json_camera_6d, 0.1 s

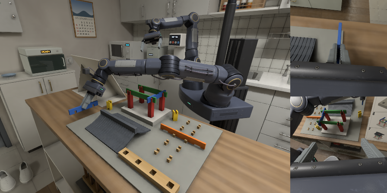R 33 -312 927, -17 89 -43, -91 2 42, 110. L -294 44 689, -45 88 -19, -76 -26 60, 7. Base. Camera 1269, 1 -92 -38
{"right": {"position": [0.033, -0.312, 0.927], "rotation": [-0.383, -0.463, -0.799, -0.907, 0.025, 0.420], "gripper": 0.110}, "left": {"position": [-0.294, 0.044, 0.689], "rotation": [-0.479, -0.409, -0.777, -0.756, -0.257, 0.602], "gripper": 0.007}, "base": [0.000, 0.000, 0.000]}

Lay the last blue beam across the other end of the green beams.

{"right": {"position": [0.033, -0.312, 0.927], "rotation": [-0.382, -0.463, -0.800, -0.907, 0.023, 0.420], "gripper": 0.110}, "left": {"position": [-0.264, 0.011, 0.688], "rotation": [-0.479, -0.408, -0.778, -0.757, -0.257, 0.601], "gripper": 0.000}, "base": [0.000, 0.000, 0.000]}
